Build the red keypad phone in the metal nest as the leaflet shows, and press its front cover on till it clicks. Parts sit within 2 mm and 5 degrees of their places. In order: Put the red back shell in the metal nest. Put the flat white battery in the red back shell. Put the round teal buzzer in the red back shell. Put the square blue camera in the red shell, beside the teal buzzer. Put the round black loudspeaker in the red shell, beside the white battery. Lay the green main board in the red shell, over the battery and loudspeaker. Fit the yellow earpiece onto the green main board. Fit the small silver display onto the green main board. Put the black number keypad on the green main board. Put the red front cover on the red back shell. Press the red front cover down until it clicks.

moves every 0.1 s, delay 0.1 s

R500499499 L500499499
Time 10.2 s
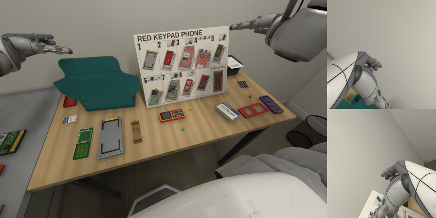C549 R570531373458523588590503543104t509490633i525612635m507613635r489613631e644529282 L418539349559528576580496440104t509510633i525388635m507387635r489387631e356572247 E476549

R500497499 L500498499
R500494498e499494501 L500494499e500495500
R499488498e499487501 L500488498e500490500
R499483498e499482501 L500482498e500484500
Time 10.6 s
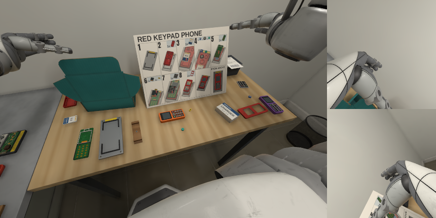C549 R570531373458523588590503543104t509490633i525612635m507613635r489613631e644529282 L418539349559528576580496440104t509510633i525388635m507387635r489387631e356573247 E476549

R500478499e499481502 L500478498e500481501
R500473499e499479502 L499474499e500477502
R500475499e499479502 L499476499e500478501
R500479498e500479502 L499479499e500480500
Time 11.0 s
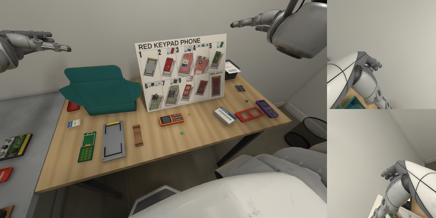C549 R570529373458523588590503543104t509490633i525612635m507613635r489613631e644529282 L418537349559528576580496440104t509510633i525388635m507387635r489387631e355572247 E476549

R500478498e500478501 L500478499e501480500
R500477498e499476501 L500477498e500478500
R500478499e499477501 L500479498e500480500
R499480499e499479502 L500480498e500482500
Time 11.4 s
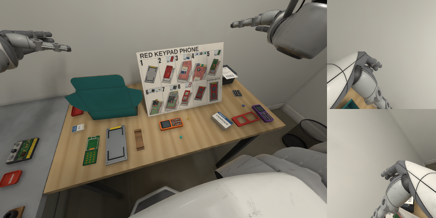C549 R571529373458523588590503543104t509490633i525612635m507613635r489613631e644530282 L418537349559528576580496440104t509510633i525388635m507387635r489387631e355572247 E476549

R499479499e499479502 L500479499e500481501
R500480498e499480501 L500480499e500481500
R500479498e500480501 L499480499e500481500
R500479498e499479502 L499480498e500481500
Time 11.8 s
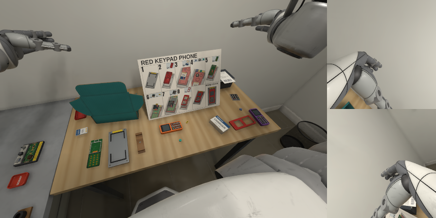C549 R570529373458523588590503543104t509490633i525612635m507613635r489613631e644530282 L418537349559528576580496440104t509510633i525388635m507387635r489387631e355572247 E476549

R499479499e499479502 L500480498e500481500
R500480499e499480502 L500480498e500482500
R500480499e500479501 L500479499e501481500
R500477498e500477501 L500477499e501479500
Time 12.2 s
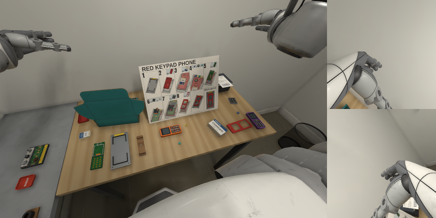C549 R571529373458523588590503543104t509490633i525612635m507613635r489613631e644530282 L418537348559528576580496440104t509510633i525388635m507387635r489387631e355572247 E476549

R500476498e499475501 L500477499e500478500
R499477498e499476501 L499478498e500479500
R499479498e499479502 L499480498e500481500
R499480499e499480502 L499480498e500482500
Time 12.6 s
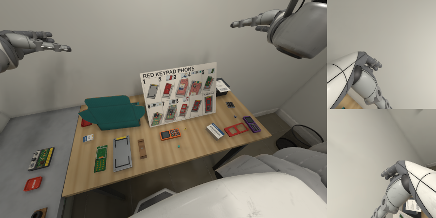C549 R570529373458523588590503543104t509490633i525612635m507613635r489613631e644529282 L418537349559528576580496440104t509510633i525388635m507387635r489387631e355572247 E476549

R500481499e500481501 L500481499e501482500
R500483498e500479501 L500483499e501483499
R500487498e500480500 L500487498e501487498
R500492498e499487501 L500492498e500493499
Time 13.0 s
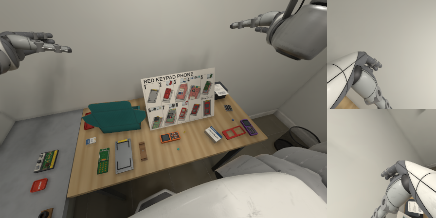C549 R570531373458523588590503543104t509490633i525612635m507613635r489613631e644530282 L418538349559528576580496440104t509510633i525388635m507387635r489387631e355573247 E476549

hold
hold
hold
hold
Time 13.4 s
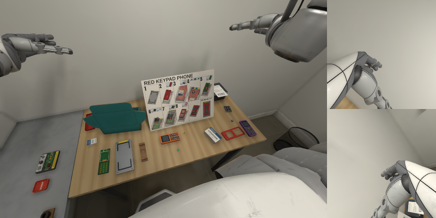C549 R570531373458523588590503543104t509490633i525612635m507613635r489613631e644529282 L418539349559528576580496440104t509510633i525388635m507387635r489387631e356572246 E476549

hold
L500499498
L502500497500501499500
L506502496499503498500
L510503494498506497500e499498497
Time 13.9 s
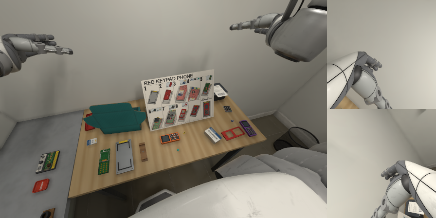C549 R571531373458523588590503543104t509490633i525612635m507613635r489613631e644529282 L419539348560528575579495439104t509510633i525388635m507387635r489387631e356572247 E476549

L514505492497508496500e498496496
L518505489496510494500e497496494
L522506486494511492500e497497495
L524505483493513490500e497497494
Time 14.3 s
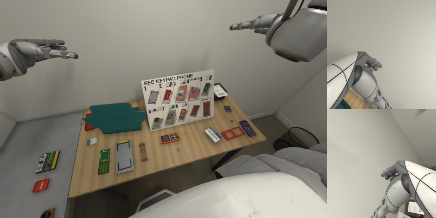C549 R571531373458523588590503543104t509490633i525612635m507613635r489613631e644529282 L426542345570527566570487430104t509510633i525388635m507387635r489387631e355572245 E476549

L526503481493515487500e497498493
L526500478492516484500e496497490
L525497476491516482500e496496490
L524492474490516479500e496496490
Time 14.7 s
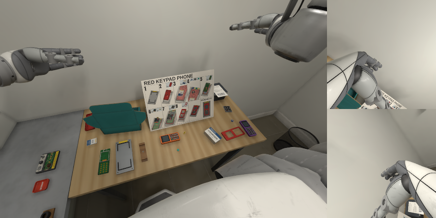C549 R571531373458523588590503543104t509490633i525612635m507613635r489613631e644529281 L438542336586517547550466420104t509510633i525388635m507387635r489387631e353570242 E476549

L521486474489515476500e496496490
L516480475488513473500e496495488
L509474479488511471500e495495486
L501469485487509468500e496495487
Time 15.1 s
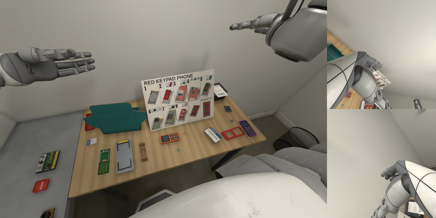C549 R570531373458523588590503543104t509490633i525612635m507613635r489613631e644529282 L446535326595491529518441421104t509510633i525388635m507387635r489387631e352568237 E476549

L492466492485506465500e496496487
L481465501484503463500e496496486
L470466510483499462500e497496487
L459471520481495461500e497496487
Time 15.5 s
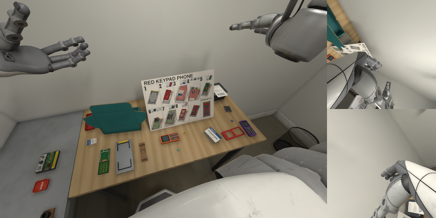C549 R570531373458523588590503543104t509490633i525612635m507613635r489613631e644529282 L441519324582451529479426436104t509510633i525388635m507387635r489387631e350564231 E476549

L448480528479491461500e497496486
L438491534478487462500e497495484
L430504538476484463500e497493484
L425520538474481464500e498493486
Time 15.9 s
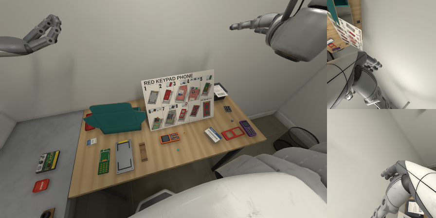C549 R570531373458523588590503543104t509490633i525612635m507613635r489613631e644529282 L417512338543430557447430453104t509510633i525388635m507387635r489387631e348561225 E476549

L420536536472479465500e498494485
L419550530471478467500e498491485
L421564522469477469500e498490485
L426574510468476471500e498488484
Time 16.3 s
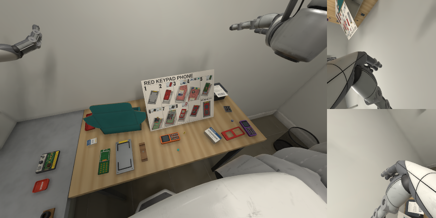C549 R571531373458523588590503543104t509490633i525612635m507613635r489613631e644529282 L382529354491450586428444460104t509510633i525388635m507387635r489387631e347558219 E476549

L433582498467477473500e499490486
L440585487467478475500e499490488
Re499497502 L450585476467480476500e500490488
L460583468469481477500e500492489
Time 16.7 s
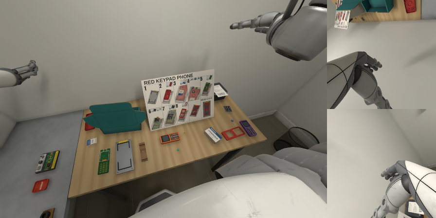C549 R571530373458523588590503543104t509490633i525612635m507613635r489613631e644528282 L354564352454502589421454460104t509510633i525388635m507387635r489387631e347553213 E476549

L472572466472483477500e500491493
L483563467475485476500
L492551470479486476500
L498542473483487477500
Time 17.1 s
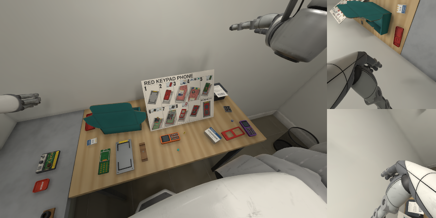C549 R571531373458523588590503543104t509490633i525612635m507613635r489613631e644529282 L343597338445550567416467456104t509510633i525388635m507387635r489387631e347551209 E476549

L501536475485488479500
L503529476486490482500e499495502
L504523479488492484500
L505518482490493487500
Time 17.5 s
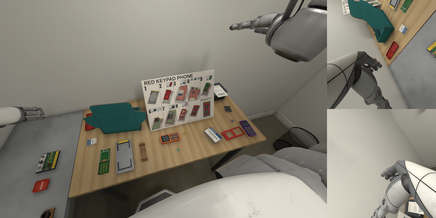C549 R571531373458523588590503543104t509490633i525612635m507613635r489613631e644529282 L344612327454576546416481448104t509510633i525388635m507387635r489387631e347549208 E476549

L505514486492494489500
L504510489494495492500
L503505492496497495500
L502502495498499497500
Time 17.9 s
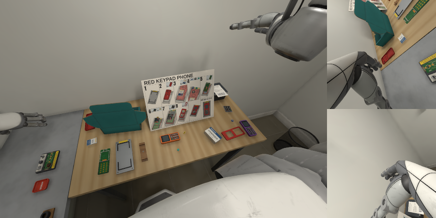C549 R571531373458523588590503543104t509490633i525612635m507613635r489613631e644529282 L346619321463586534419487443104t509510633i525388635m507387635r489387631e347549208 E476549

hold
hold
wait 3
L501498498
hold
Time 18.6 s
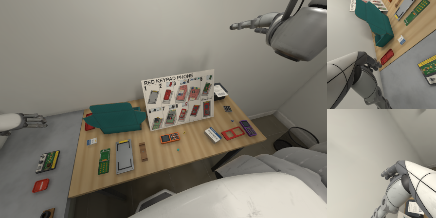C549 R570531373458523588590503543104t509490633i525612635m507613635r489613631e644529282 L347619321464587533419488443104t509510633i525388635m507387635r489387631e347549207 E476549

hold
hold
E505501
E526503
E558507
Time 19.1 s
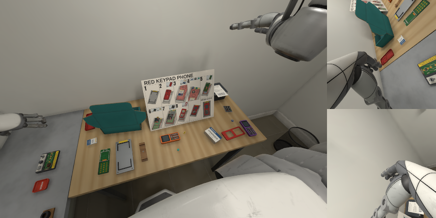C549 R571531373458523588590503542104t509490633i525612635m507613635r489613631e645529282 L347619321465587533418488444104t509510633i525388635m506387635r489387631e347548208 E476550

E592511
E614513
E617513
E601512
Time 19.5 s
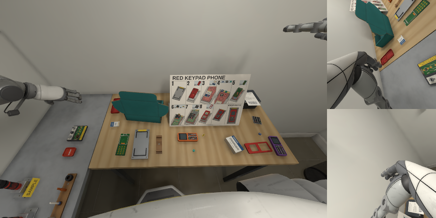C551 R611530346486523596599503513104t509490633i525612635m507613635r489613631e653528236 L381618363476587542405488471104t509510633i525388635m506387635r489387631e347548255 E494552

E568508
hold
hold
hold
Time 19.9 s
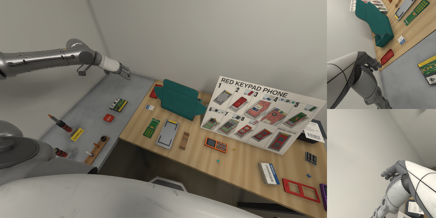C554 R643529301520523595598503478104t509490633i525612635m507613635r489613631e646527184 L434617397492587548401488505104t509510633i525388635m506387635r489387631e365547307 E514554

hold
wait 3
Li499500500m500504500
Li497500500m499525496r499517501
Li494500500m499554477r499546491
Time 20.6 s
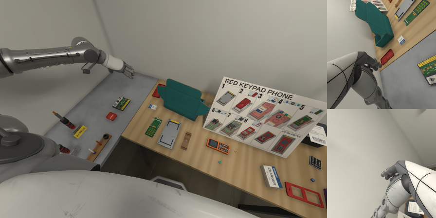C554 R644529299522523595597503477104t509490633i525612635m507613635r489613631e645527182 L437617398493587548401488507104t509510633i525388635m506388635r489387631e366547309 E515554

Li493500500m500557458r500566460
Lm501536454r501550443
Lm501514471r502522452
Lr501503477
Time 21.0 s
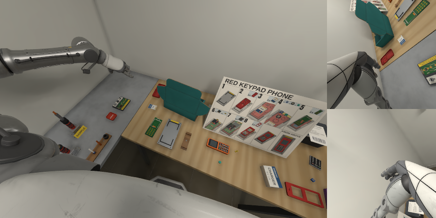C554 R644529299522523595597503477104t509490633i525612635m507613635r489613631e645527182 L437617398493587548401488507075t509510633i518388635m506450596r488454595e366547309 E515554

Lm500501493r500500493
Lt500497500i499501500m500500495
L505495500498500499500t501494501i499505501r500500499e504498507
L512489502496500498500t501491500i499507500
